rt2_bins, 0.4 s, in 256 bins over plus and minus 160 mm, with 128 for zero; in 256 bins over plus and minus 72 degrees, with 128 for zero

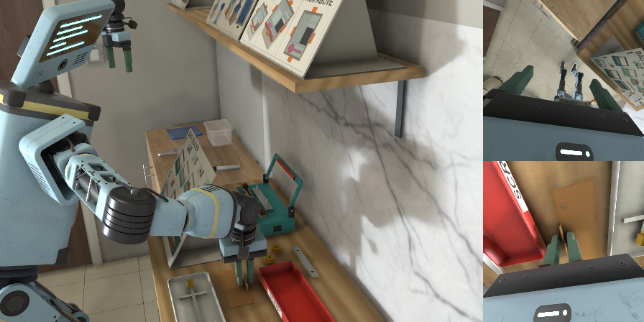R 309 -583 19, 0 0 -100, -89 46 0, 16. L 451 192 455, 0 0 -100, 0 -100 0, 110. Base. Camera -401 -1426 799, 60 70 -38, 74 -67 -5

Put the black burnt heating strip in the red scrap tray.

0 128 128 151 128 128 128 219 128 128 128 128 128 128 0 128 128 128
